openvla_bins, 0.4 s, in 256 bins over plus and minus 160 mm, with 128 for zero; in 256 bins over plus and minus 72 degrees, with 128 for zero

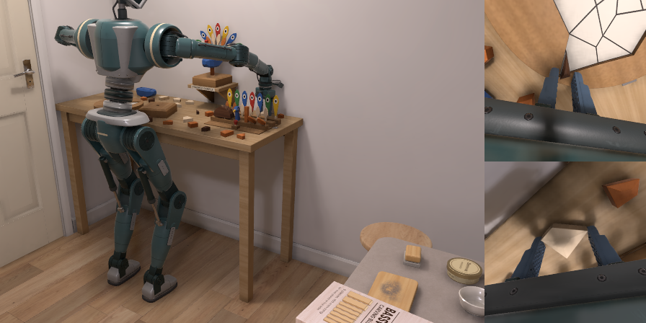R 116 -251 2393, 1 93 36, 55 29 -78, 62. L -687 -373 2659, 0 94 35, -96 10 -26, 20. Base. Camera 643, 0 -93 -36

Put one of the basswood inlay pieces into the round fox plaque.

123 93 111 128 128 128 139 128 118 124 128 128 128 46 128 128 128
